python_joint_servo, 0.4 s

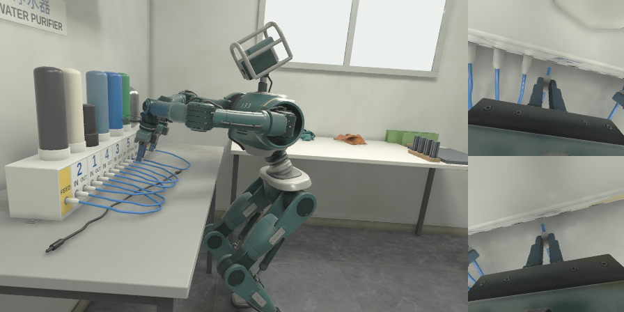R joints 98 51 -95 117 -100 84 -92, 454 -201 51, 26 -3 -97, -35 -93 -6, 12. L joints 95 12 -93 84 -94 76 -127, 516 -34 51, 22 -15 -96, -35 -93 7, 12. Torso joints 255. Base. Camera 579 1187 363, -34 -91 -23, -94 33 7
right.servo_j([1.702, 0.897, -1.654, 2.044, -1.743, 1.473, -1.612])
right.gripper.move(0.012)
left.servo_j([1.661, 0.216, -1.622, 1.470, -1.649, 1.331, -2.224])
left.gripper.move(0.012)
torso.move(0.255)
base.move(0.000, 0.000, 0.000)

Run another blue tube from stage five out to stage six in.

right.servo_j([1.695, 0.892, -1.651, 1.990, -1.749, 1.456, -1.666])
right.gripper.move(0.000)
left.servo_j([1.651, 0.183, -1.618, 1.389, -1.647, 1.317, -2.278])
left.gripper.move(0.000)
